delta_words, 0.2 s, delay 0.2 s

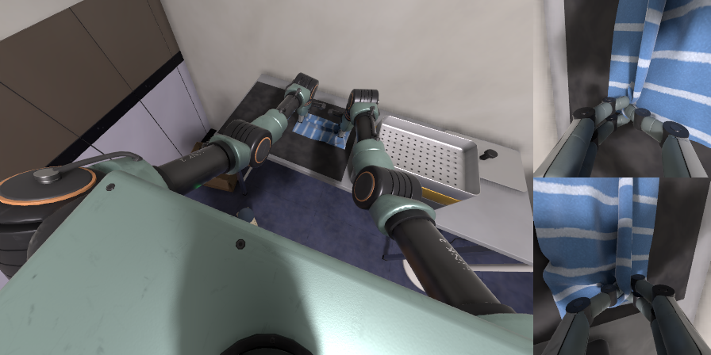R 325 601 535, 13 93 33, 34 -36 87, 0, tips 0 -4 144, 12 3 146, -12 5 148. L 170 598 630, 19 89 42, -32 46 -83, 0, tips 0 11 143, 12 2 145, -12 5 144. Base. Camera 1426, 0 89 45, 100 0 0

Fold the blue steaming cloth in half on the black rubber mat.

R right 1 away 1 tipaway 1t500526483i500480488m500476486 L right 1 away 3 tipaway 0 open 1t500480488i500519489m500515490 B500500500
